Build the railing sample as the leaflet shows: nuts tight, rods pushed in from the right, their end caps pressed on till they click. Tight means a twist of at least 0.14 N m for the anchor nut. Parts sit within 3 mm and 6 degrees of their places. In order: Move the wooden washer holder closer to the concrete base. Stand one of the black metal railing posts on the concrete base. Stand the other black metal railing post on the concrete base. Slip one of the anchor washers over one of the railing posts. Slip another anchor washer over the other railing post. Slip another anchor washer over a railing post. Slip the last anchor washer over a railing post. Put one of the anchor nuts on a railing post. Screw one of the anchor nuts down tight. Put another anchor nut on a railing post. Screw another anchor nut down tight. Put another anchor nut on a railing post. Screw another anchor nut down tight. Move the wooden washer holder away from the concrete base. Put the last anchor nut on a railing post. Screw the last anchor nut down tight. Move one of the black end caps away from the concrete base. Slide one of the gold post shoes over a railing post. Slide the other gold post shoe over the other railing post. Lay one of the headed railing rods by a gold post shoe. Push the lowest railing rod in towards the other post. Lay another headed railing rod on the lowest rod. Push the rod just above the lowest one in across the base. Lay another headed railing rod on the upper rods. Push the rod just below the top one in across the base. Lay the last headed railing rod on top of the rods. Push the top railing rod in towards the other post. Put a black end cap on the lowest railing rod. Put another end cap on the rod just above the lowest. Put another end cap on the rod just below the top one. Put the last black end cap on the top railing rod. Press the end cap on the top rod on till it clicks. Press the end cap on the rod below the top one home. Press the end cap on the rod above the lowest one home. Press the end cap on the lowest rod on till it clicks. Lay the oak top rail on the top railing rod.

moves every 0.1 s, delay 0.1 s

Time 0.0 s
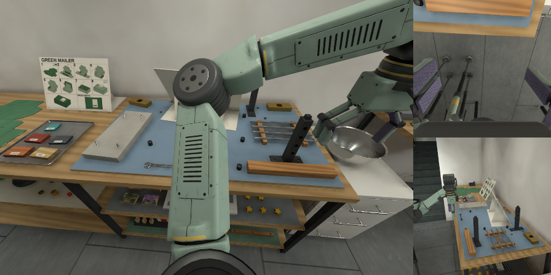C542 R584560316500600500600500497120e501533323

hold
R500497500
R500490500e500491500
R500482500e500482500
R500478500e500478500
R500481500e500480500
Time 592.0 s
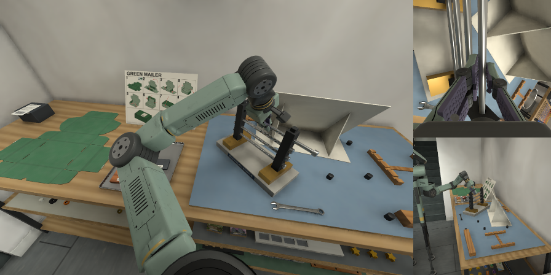C542 R556582363541582540567443547010e454576321

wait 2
R498500503
R496500506
R495500507
R495500507
R495500507
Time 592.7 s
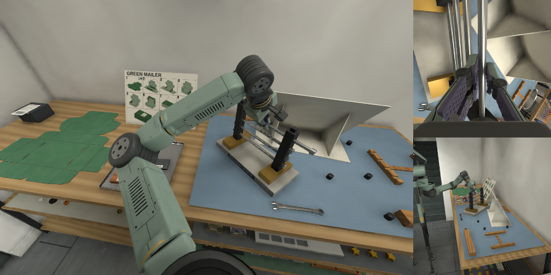C542 R555582365541582540567443547010e454577321

R496500506
hold
R497500505
Re501505501
hold
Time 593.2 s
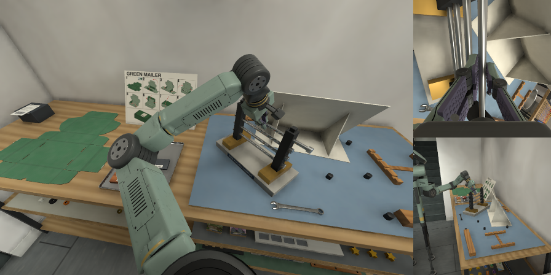C542 R554582367542582539567443547010e453577321

hold
R500500501
R503500496
R505500492
R507499489501500500500
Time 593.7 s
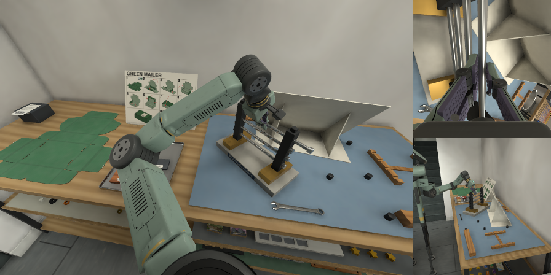C542 R555582366541582540567443547010e454578321

R505500493
R503500497
hold
hold
hold
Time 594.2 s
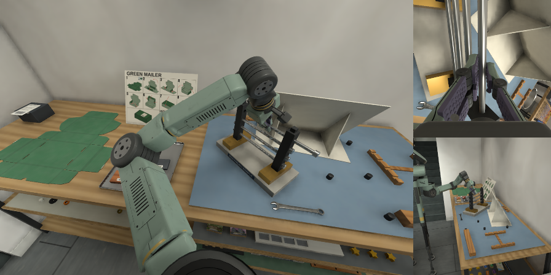C542 R557582363542582540567443547010e455577322

R497500503
R495500506
R494500507
R494500506500501500500
R495499506
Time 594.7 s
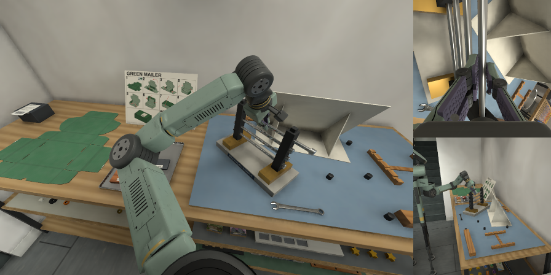C542 R555582365542582540567443547010e454578321

R496499505
R497499503
hold
hold
R501500499
R504500495
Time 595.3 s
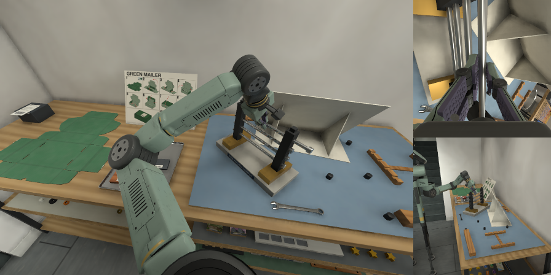C542 R554582366542582540567443547010e454578321

R507500490
R507500489
R505501493
R502501497
hold
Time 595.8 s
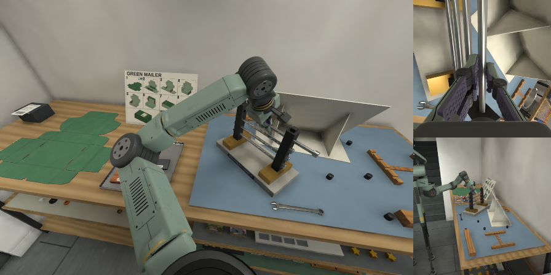C542 R557582363542582540567443547010e455577321

hold
R498501503
R496501507
R494502509
R494502509
R495502508
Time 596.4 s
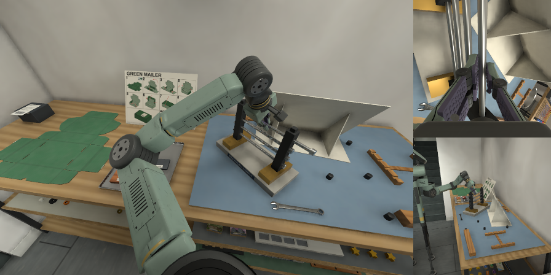C542 R555582365542582539567443547010e454578321

R496501506
R497501504
R497501504
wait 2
R500501500
R503500495
